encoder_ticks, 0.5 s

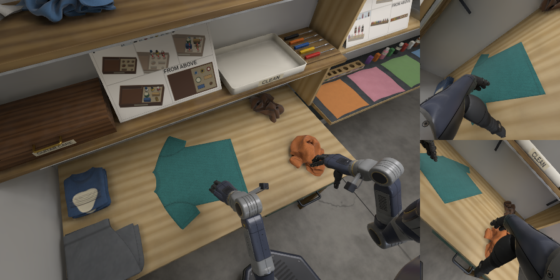R joints 89 17 -71 141 25 -106 2, 342 -257 230, 0 0 -100, 100 0 0, 96, tips 15 -12 123, 21 106 124, 4 106 125, -13 107 122, -28 104 102. L joints -12 21 -6 102 -9 -87 16, 509 100 158, 0 0 -100, -100 0 0, 96, tips 15 12 123, 21 -106 124, 4 -106 125, -13 -107 122, -28 -104 102. Torso joints 676. Base. Camera 282 324 1063, 46 -30 -84, -56 -83 -1
3057,2238,1244,3649,2330,838,2074,96,15,-12,123,21,106,124,4,106,125,-13,107,122,-28,104,102,1911,2282,1982,3208,1948,1058,2228,96,15,12,123,21,-106,124,4,-106,125,-13,-107,122,-28,-104,102,676,0,0,2048

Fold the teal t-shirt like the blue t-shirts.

3062,2236,1244,3651,2332,837,2069,96,15,-12,123,21,106,124,4,106,125,-13,107,122,-28,104,102,1910,2281,1981,3211,1946,1056,2229,96,15,12,123,21,-106,124,4,-106,125,-13,-107,122,-28,-104,102,676,95,100,1981
